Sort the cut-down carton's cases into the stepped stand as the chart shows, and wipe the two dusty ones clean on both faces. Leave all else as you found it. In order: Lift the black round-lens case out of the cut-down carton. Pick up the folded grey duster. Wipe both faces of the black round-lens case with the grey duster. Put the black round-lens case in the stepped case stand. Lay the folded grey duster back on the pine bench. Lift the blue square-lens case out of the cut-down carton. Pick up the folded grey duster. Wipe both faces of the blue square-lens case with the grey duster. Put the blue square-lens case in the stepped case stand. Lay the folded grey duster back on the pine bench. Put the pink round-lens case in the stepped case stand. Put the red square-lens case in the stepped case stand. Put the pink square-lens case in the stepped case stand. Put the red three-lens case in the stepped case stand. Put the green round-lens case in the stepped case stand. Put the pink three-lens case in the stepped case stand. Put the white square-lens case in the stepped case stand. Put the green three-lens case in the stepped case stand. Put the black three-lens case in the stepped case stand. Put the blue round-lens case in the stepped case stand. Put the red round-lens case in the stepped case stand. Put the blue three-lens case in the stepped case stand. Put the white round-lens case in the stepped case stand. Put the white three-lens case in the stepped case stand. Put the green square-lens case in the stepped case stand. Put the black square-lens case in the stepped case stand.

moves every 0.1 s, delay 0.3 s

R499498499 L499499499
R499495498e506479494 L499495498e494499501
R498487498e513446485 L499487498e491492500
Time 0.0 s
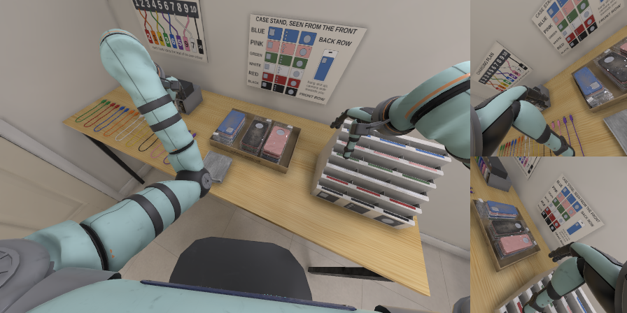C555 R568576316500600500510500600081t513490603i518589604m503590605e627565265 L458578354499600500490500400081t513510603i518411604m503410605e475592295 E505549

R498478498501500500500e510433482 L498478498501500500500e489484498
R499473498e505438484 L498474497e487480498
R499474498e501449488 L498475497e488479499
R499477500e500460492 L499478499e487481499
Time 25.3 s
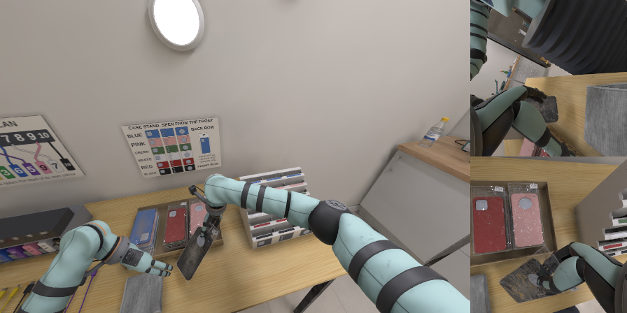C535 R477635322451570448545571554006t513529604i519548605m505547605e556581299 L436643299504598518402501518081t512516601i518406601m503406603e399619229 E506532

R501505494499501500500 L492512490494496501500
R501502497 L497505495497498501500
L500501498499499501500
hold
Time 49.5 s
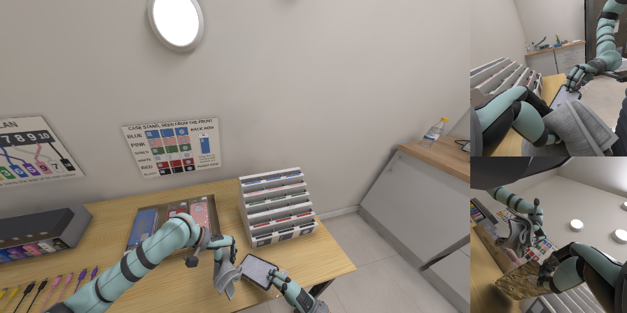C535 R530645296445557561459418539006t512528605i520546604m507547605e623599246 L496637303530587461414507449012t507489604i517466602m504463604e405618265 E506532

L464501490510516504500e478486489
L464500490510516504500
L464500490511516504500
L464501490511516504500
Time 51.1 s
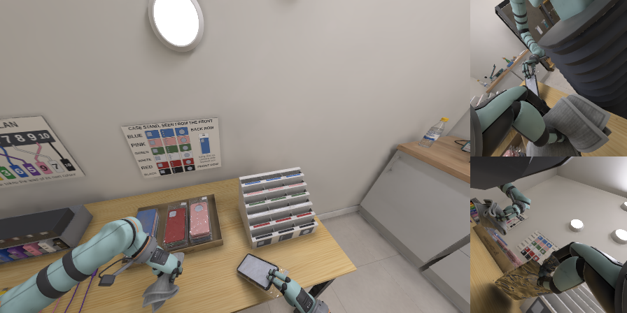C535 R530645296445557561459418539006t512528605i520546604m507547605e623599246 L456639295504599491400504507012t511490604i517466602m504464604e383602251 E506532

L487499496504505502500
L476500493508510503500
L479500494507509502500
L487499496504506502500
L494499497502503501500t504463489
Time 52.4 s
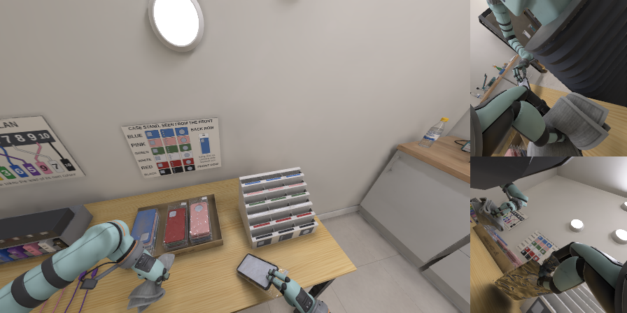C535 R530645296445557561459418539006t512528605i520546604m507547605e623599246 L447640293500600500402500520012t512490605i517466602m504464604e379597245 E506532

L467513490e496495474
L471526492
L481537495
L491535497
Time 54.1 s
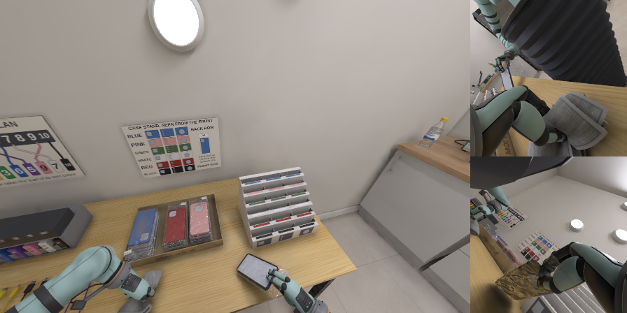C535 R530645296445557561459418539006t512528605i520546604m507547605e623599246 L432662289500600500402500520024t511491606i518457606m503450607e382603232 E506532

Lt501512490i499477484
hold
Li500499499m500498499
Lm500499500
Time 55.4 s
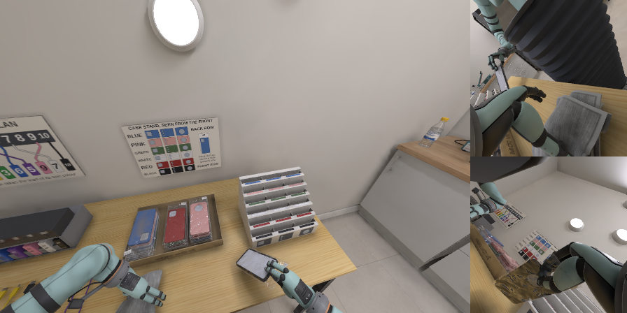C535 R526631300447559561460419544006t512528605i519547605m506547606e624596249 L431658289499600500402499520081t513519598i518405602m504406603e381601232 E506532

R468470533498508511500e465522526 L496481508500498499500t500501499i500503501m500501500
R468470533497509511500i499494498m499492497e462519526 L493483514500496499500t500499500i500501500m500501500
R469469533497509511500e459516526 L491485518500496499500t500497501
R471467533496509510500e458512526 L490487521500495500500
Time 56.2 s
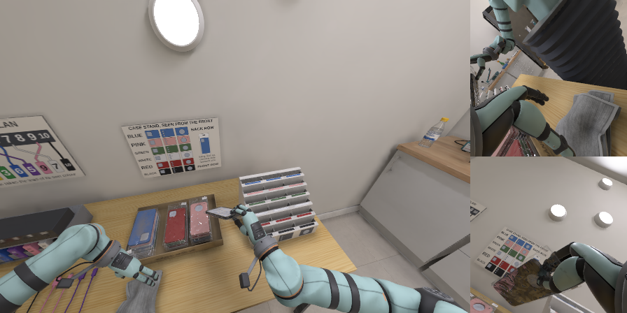C535 R499604329446550568497419558006t512528605i520548605m506547606e594609273 L427644299500600500401500512081t513512602i518411604m504410605e377593239 E506532

R533464517488504496500e515473516 L490494523501494500500
R546472509487502493500e532467509 L490496523501494500500
R552481504487501491500e541464501 L490497523501494500500
R554488502487500490500e544461494 L490498523500495500500
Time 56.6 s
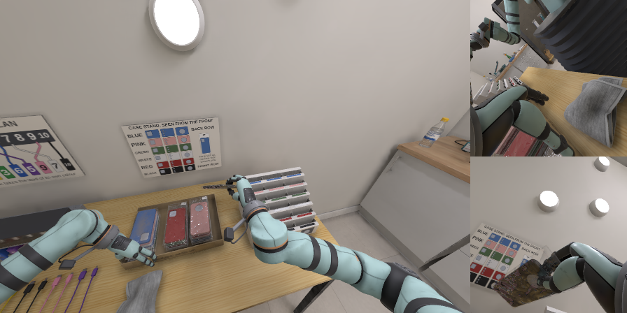C535 R502588342451558566507428569006t512528605i520547605m506547606e593601281 L422641310501600500400501504081t513511603i518411604m504410605e377592246 E506532

R554496501487499490500e545460486 L489500523500495501500
R553502502486499491500e541462481 L489501524501494501500
R553508502486500491500e536465477 L489501524501494500500
R552512502487500490500e531468476 L489501523501494500500
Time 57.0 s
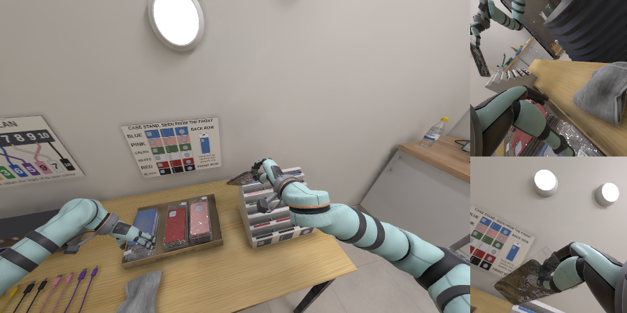C535 R524581344461575553499442582006t512528605i520547605m506547606e612585278 L417641321502600499400502496081t513511603i518411604m504410605e378593253 E506532

R551516502488499490500e524472477 L489501523501494500500
R550519502488499491500 L490502522501495501500
R549521503488500491500t500514496m499492496 L491502520501495501500
R548523503488500491500 L492501517501496500500
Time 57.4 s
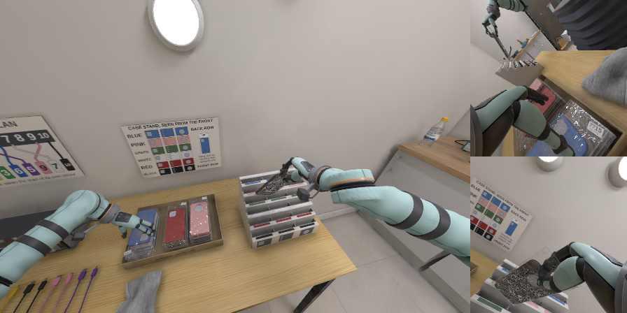C535 R548587345473589536491461591006t512528605i519547605m506547606e626571268 L412642332502600500401502487081t513511603i518411604m504410605e381594260 E506532

R545522502488500491500 L494500514501497500500
R540519501490500492500 L495500510500497501500
R529514500493500494500 L496500506500498501500
R518508500495500497500 L498499503
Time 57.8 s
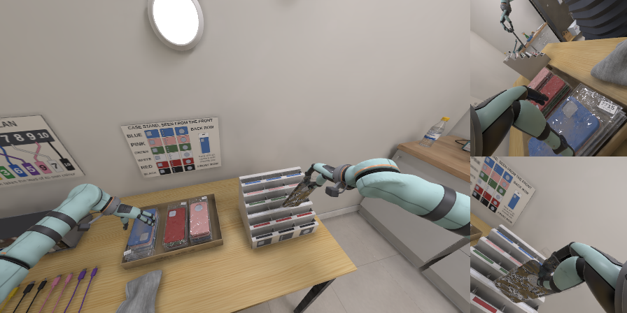C535 R569597346485597518486479597006t511528605i519547605m506547606e631564260 L408643340503600500402503480081t513511603i518411604m504410605e384595267 E506532

R508503499498500498500 L499499501501499500500
R502499499
hold
hold
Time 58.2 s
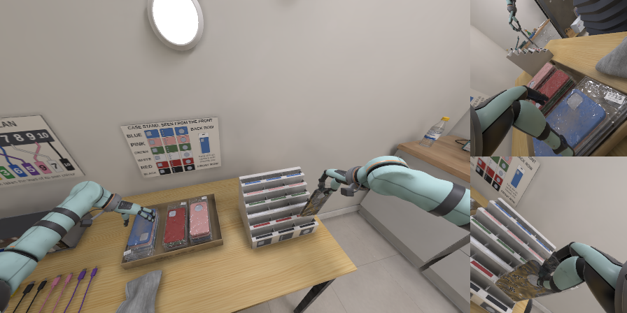C535 R581603346492599508484490598006t511528605i519547605m506547606e631562259 L406644343502600500403502478081t513511603i518411604m504410605e385595268 E506532

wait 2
L501498499
hold
L501498498
hold
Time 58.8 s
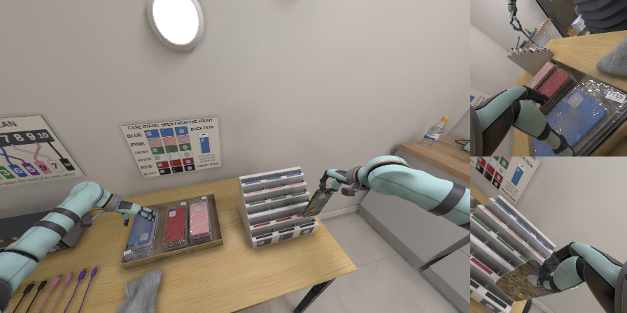C535 R581603346492599509484490598006t511528605i519547605m506547606e631562259 L406644343502600501403502477081t513511603i518411604m504410605e385595268 E506532

hold
hold
R501502498500499501500 L500499500
R501507497500498501500 L500500500
R500513497501498501500 L500501499
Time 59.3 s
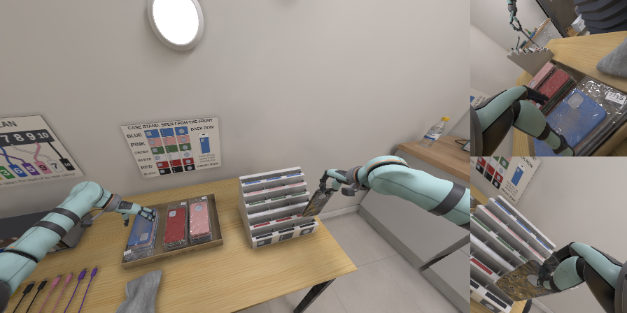C535 R581603346492599509484490598006t511528605i519547605m506547606e631562259 L406644343502600501403502477081t513511603i518411604m504410605e384595268 E506532

R500518499501498501500 L500502499
R499518501 L500504500
R498515502500498500500 L500505500
R499510503500496500500 L500505499
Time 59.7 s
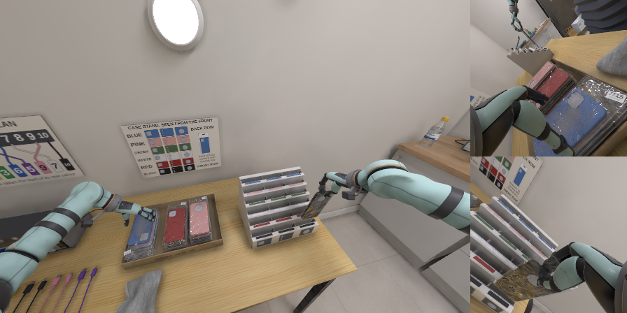C535 R581608346491599509482489598006t511528605i519547605m506547606e631566258 L406645343502600501403502477081t513511603i518411604m504410605e385595268 E506532

R499504504501495500500t499514495 L500505499
R499502503 L500504499
R500503502500501500500 L501503499
R504503501500502500500 L501502499
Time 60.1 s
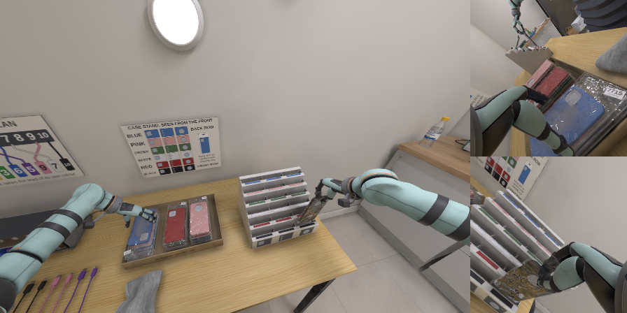C535 R580614347490599509477489597006t511528605i519547605m506547606e630569259 L406647343502600501403502477081t513511603i518411604m504410605e386597269 E506532

R507501501500502500500 L500502499
R506500501500503500500 L500501499
R503501500 L500500499
R496506497501501497500 L500500499
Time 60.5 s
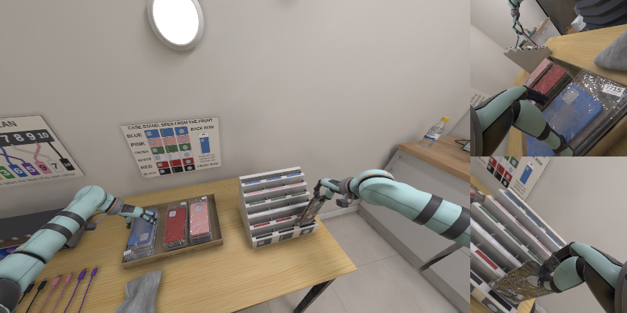C535 R581616349490599509478489597006t510528605i519547605m507548606e630570259 L406650343502600501403502477081t513511603i518411604m504410605e387597269 E506532

R490512494502501494500t501513496m498491495
R487517493502501493500 L500500499
R486519493502501493500
R490516495502500494500 L501499499
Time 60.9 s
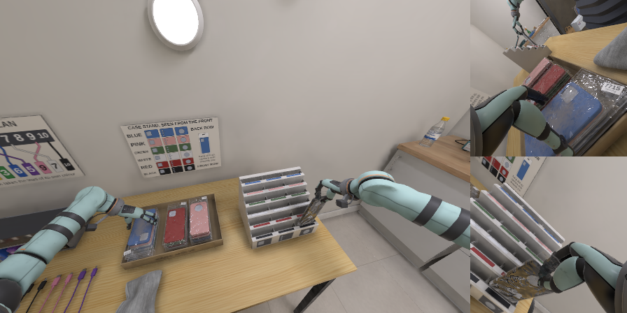C535 R581619348493599510480489597006t510528605i519547605m506548606e629572260 L406650343502600501403502477081t513511603i518411604m504410605e387598269 E506532

R495512497
R499506498500500499500
hold
hold
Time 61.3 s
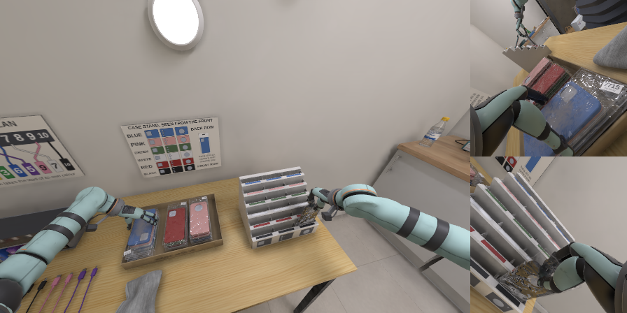C535 R576626346503599512480488597006t510528605i519547605m505547606e627578261 L406651343502600501403502477081t513511603i518411604m504410605e387598269 E506532

Rt501510497i500496498m500494497 Lt500495502i500502501m500502500
Rt500504499i500499499m500498499 Lt500489502i500508501m500508500
Rt500499500i500501500m500501500 Lt500487501i500511501m500513500
Rt500499500i499501500m500501500 Lt500495501i500505501m500501500
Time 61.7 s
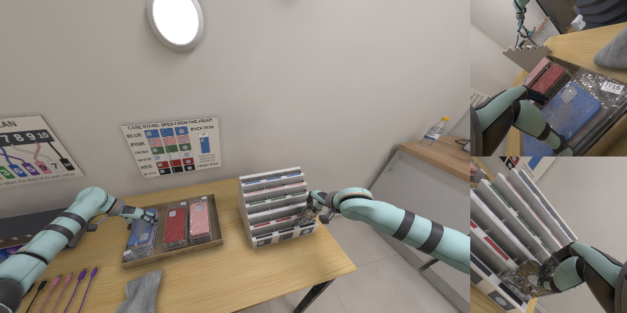C535 R576628346503599512480489597007t511528605i520547605m505547606e627578261 L406651343502600501403502477081t513510603i518411604m504411605e387598269 E506532

Rt500498500i500502500m500502500 Li500501501
Rt500498500i500503500m500502500 Lt501492503i499502502m500499501
Rt500495499i500506500m500506499 L500500499500501500500i499505502m500502501
R500499500t501492499i500511500m500511499 L500500499t500488502i500508501m500505500
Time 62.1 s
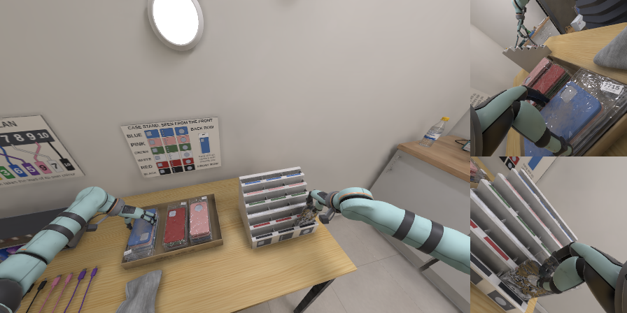C535 R576628346503599512480489597011t511526605i519548605m505549606e627578261 L406651344502600501403502477078t512506604i518416605m504415605e387598269 E506532

Rt502488499i500515500m500515499 Li500509501m500505500
R500499499t502488500i500514500m500514500 Lt500488502
hold
hold
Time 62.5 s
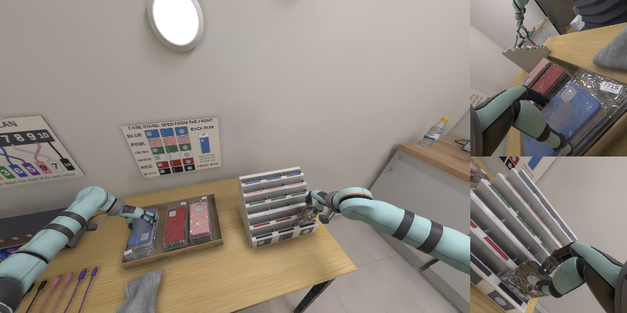C535 R576628347503599512480489597029t512518604i519560605m505560605e626578262 L406650344502600501402502478076t513505605i518416606m504416605e387598269 E506532

hold
hold
hold
R500497499
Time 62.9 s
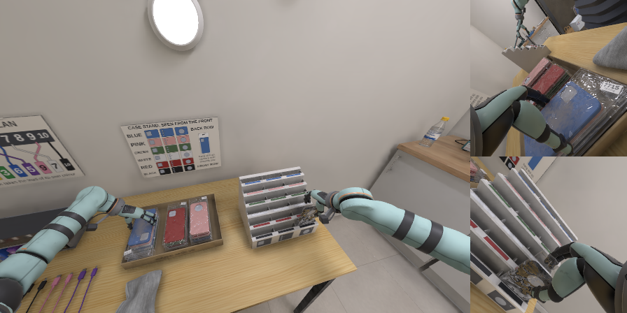C535 R576628347503599512480489597046t513510605i519568605m505568605e627578262 L406650344501600501402501478076t513505605i518417605m504416605e387598269 E506532

R500496499
R500495500
R500492500
R500485499
R500476499
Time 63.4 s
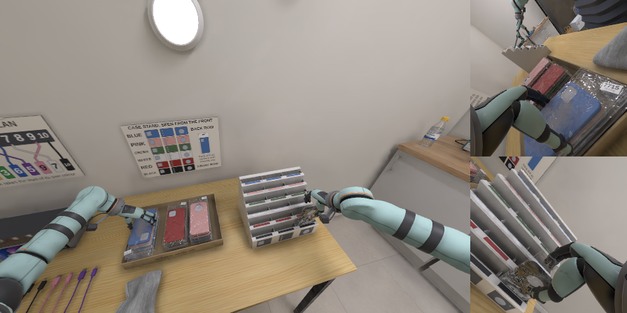C535 R576627347503599512480489597046t513510605i519568605m505568605e627578262 L406650344501600501402501478076t513505605i518417605m504416605e387598269 E506532

R500466499
R497461499499501501500
R488465502498504504500 L500498499
R477473505496507508500 L500496499
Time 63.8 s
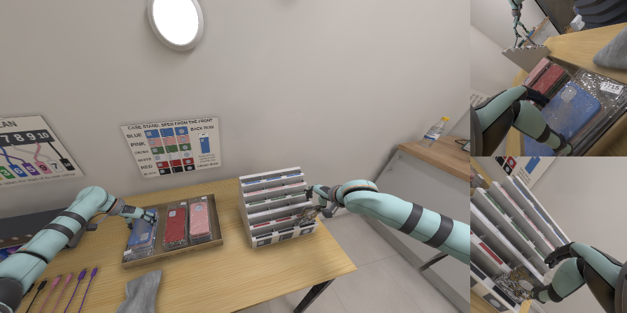C535 R576619347503599512480488597046t513510605i519568605m505569605e627575262 L406650344501600501402501478076t513505605i518417605m504416605e387598269 E506532

R469483507494509510500 L500491499
R466491508493510512500 L500484500500499499500
R464494508493510513500 L504478502501495498500
R464495507493511512500 L509474504502490496500
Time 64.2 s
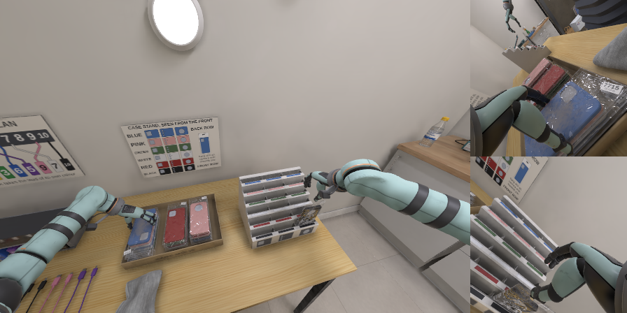C535 R567606349494600507490493599046t513510605i519568605m505569605e625568269 L406649343502600501402502478076t512505605i518417605m504416605e387597269 E506532

R465496506494511512500 L512475505503486495500
R465495507494511513500 L513478507504484494500
R466495507493510513500 L514479508505483493500
R466496507493510512500 L515480508505483493500
